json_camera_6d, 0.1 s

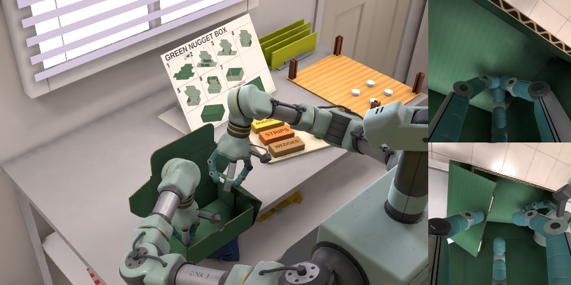R 33 107 1484, -19 88 44, -86 7 -50, 44, tips 0 -33 147, 24 14 145, -25 14 145. L -81 262 1501, 0 77 63, 18 62 -76, 0, tips 0 8 145, 7 -3 146, -6 -5 146. Base. Camera 1164, 0 -78 -63
{"right": {"position": [0.033, 0.107, 1.484], "rotation": [0.474, 0.473, -0.743, -0.861, 0.071, -0.504], "gripper": 0.044, "thumb": [0.000, -0.033, 0.147], "index": [0.024, 0.014, 0.145], "middle": [-0.025, 0.014, 0.145]}, "left": {"position": [-0.081, 0.262, 1.501], "rotation": [0.983, -0.113, 0.144, 0.183, 0.623, -0.760], "gripper": 0.000, "thumb": [0.000, 0.008, 0.145], "index": [0.007, -0.003, 0.146], "middle": [-0.006, -0.005, 0.146]}, "base": [0.000, 0.000, 0.000]}

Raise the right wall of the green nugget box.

{"right": {"position": [0.076, 0.067, 1.503], "rotation": [0.293, 0.433, -0.853, -0.925, -0.097, -0.367], "gripper": 0.061, "thumb": [0.000, -0.045, 0.149], "index": [0.031, 0.018, 0.147], "middle": [-0.031, 0.018, 0.147]}, "left": {"position": [-0.081, 0.269, 1.504], "rotation": [0.983, -0.113, 0.145, 0.184, 0.617, -0.765], "gripper": 0.000, "thumb": [0.000, 0.006, 0.145], "index": [0.004, -0.004, 0.145], "middle": [-0.003, -0.003, 0.145]}, "base": [0.000, 0.000, 0.000]}
